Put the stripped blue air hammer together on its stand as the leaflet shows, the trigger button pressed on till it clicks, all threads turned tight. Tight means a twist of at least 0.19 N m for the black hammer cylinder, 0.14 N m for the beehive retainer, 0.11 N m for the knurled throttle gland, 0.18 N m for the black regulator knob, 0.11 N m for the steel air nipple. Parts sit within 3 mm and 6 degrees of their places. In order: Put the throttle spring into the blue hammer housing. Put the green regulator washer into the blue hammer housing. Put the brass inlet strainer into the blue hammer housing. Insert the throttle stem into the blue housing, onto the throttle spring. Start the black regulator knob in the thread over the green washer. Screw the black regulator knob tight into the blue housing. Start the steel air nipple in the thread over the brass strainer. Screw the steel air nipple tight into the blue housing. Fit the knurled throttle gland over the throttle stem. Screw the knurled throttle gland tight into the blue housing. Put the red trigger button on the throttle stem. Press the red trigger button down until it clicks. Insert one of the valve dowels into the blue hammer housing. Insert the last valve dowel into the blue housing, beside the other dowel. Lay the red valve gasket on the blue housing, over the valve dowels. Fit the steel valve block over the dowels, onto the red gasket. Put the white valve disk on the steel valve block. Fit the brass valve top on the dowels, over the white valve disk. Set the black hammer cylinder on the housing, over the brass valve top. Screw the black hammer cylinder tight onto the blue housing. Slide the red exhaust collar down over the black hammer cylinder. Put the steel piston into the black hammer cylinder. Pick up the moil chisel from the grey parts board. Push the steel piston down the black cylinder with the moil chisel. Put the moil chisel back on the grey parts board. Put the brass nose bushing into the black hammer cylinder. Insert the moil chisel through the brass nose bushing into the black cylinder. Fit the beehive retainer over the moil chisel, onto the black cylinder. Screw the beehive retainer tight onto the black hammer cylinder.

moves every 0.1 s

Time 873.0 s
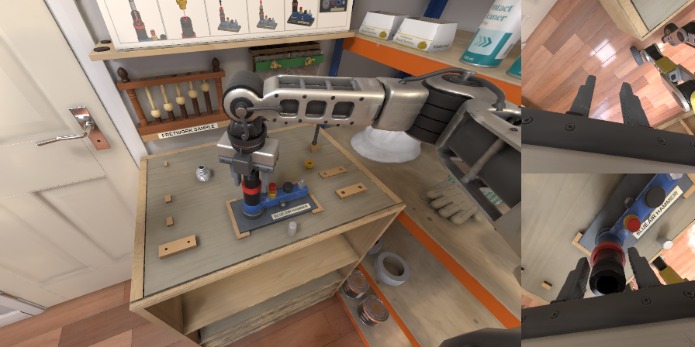C544 R493586331502600507596500472055e564532319 L408558278500600500585500447035e370518219 E487544

hold
hold
R500497499
R500493499
R499487497
R498483492500500500497
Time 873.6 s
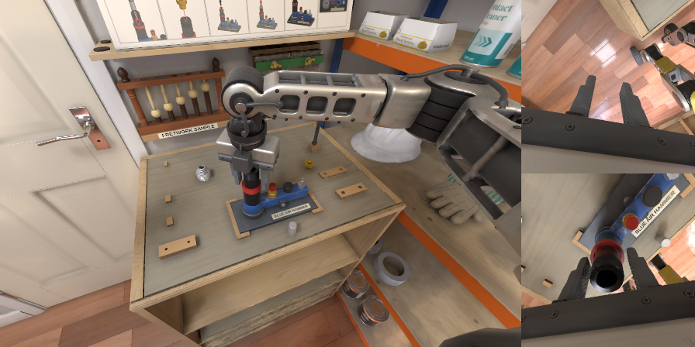C544 R493584331502600507596500472052e564530319 L408558278500600500585500447035e370518219 E487544

R495486480499500500500
R492494467499500500496
R494503460499500500491
R500511459498500500500
R512517468498500500496
